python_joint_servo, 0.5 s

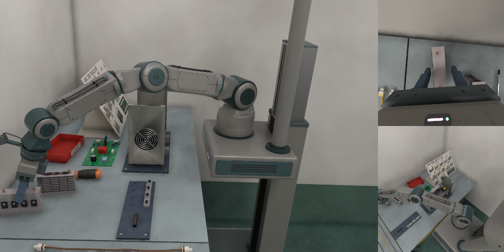R joints -27 71 15 41 -27 52 33, 736 388 64, 33 6 -94, 18 -98 0, 53. Torso joints 505. Base. Camera 320 1250 639, -6 -92 -38, -100 4 6
arm.servo_j([-0.469, 1.238, 0.262, 0.720, -0.463, 0.911, 0.569])
arm.gripper.move(0.053)
torso.move(0.505)
base.move(0.000, 0.000, 0.000)

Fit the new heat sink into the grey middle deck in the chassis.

arm.servo_j([-0.470, 1.247, 0.259, 0.712, -0.466, 0.899, 0.571])
